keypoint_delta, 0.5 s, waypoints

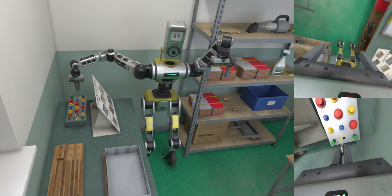R -496 964 1524, 0 100 0, -98 0 -20, 8. L 458 592 1166, 0 100 0, -98 0 -20, 110. Base. Camera 1109, 4 56 83, 100 -7 0

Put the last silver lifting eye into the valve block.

R498519496492501499508501502 L500500501 B500500500
